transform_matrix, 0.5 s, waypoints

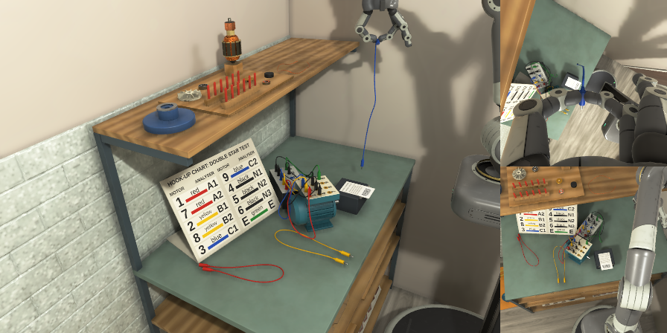R 498 -192 605, 0 -19 -98, -93 -37 7, 3, tips 0 -16 158, 30 95 177, 0 11 161, -30 94 176. Base. Camera 160 1200 910, 47 -73 -49, -86 -51 -6
matrix: 0.374 -0.927 0.002 0.498 -0.911 -0.368 -0.186 -0.192 0.173 0.068 -0.983 0.605; gripper: 0.003; thumb: 0.000 -0.016 0.158; index: 0.030 0.095 0.177; middle: 0.000 0.011 0.161; ring: -0.030 0.094 0.176
base: 0.000 0.000 0.000

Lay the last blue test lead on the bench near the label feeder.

matrix: 0.373 -0.928 0.003 0.497 -0.911 -0.367 -0.186 -0.195 0.174 0.067 -0.983 0.549; gripper: 0.000; thumb: 0.000 0.000 0.148; index: 0.030 0.095 0.176; middle: 0.000 -0.016 0.141; ring: -0.030 0.095 0.176
